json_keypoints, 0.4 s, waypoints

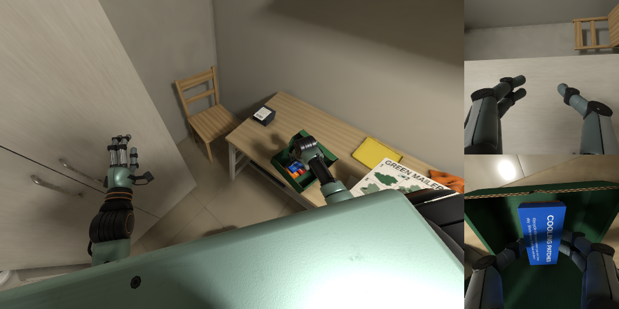R 429 -461 104, 9 -27 -96, 94 34 -1, 49, tips 0 -32 145, 12 35 146, -12 34 146. L 471 234 451, 100 -7 4, 4 10 -99, 50, tips 0 34 146, 12 -33 146, -12 -33 146. Base. Camera 119 -17 858, 51 -12 -85, -23 -97 0
{"right": {"points": [417.8, -427.6, 218.8, 396.7, -472.5, 104.2, 461.8, -448.6, 103.8], "thumb": [0.0, -31.6, 145.1], "index": [11.5, 35.4, 146.1], "middle": [-11.5, 34.4, 146.4]}, "left": {"points": [351.3, 242.5, 446.6, 472.4, 237.8, 416.0, 469.5, 230.8, 485.7], "thumb": [0.0, 34.3, 145.6], "index": [11.5, -33.1, 146.5], "middle": [-11.5, -32.6, 146.2]}, "base": [0.0, 0.0, 0.000]}

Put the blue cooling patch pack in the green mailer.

{"right": {"points": [421.4, -436.5, 176.7, 407.4, -479.2, 62.1, 459.0, -460.2, 61.9], "thumb": [0.0, -16.9, 141.7], "index": [11.5, 28.4, 144.9], "middle": [-11.5, 17.7, 143.3]}, "left": {"points": [350.4, 243.6, 446.6, 471.6, 238.9, 415.9, 468.6, 232.1, 486.1], "index": [11.5, -33.4, 146.4], "middle": [-11.5, -32.7, 146.2]}, "base": [-0.1, 0.0, 0.000]}
